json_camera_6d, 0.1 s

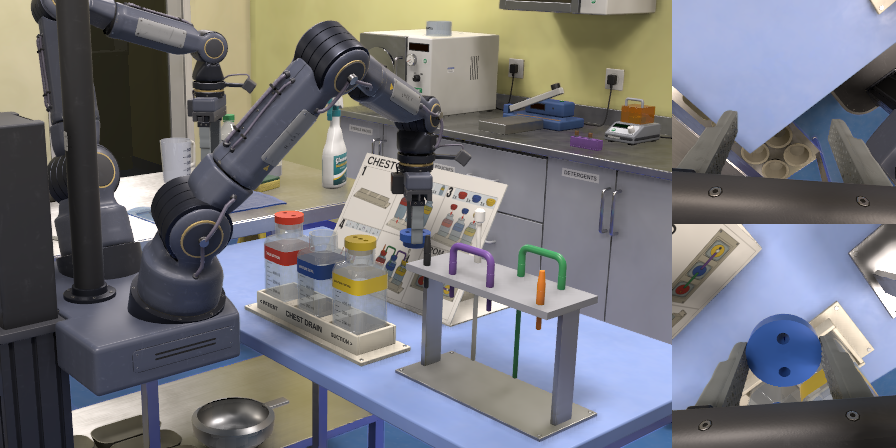R 147 16 1796, 0 97 26, 5 26 -96, 56. L -270 -156 2070, -1 97 26, -12 25 -96, 74. Base. Camera 1534, 1 -97 -26
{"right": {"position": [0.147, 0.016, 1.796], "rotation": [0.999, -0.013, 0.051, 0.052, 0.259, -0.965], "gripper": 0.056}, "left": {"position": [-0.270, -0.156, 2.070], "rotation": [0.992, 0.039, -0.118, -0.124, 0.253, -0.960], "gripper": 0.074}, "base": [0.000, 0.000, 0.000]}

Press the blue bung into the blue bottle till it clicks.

{"right": {"position": [0.098, -0.011, 1.808], "rotation": [0.977, 0.066, -0.205, -0.215, 0.254, -0.943], "gripper": 0.047}, "left": {"position": [-0.270, -0.156, 2.070], "rotation": [0.992, 0.038, -0.119, -0.124, 0.253, -0.960], "gripper": 0.074}, "base": [0.000, 0.000, 0.000]}
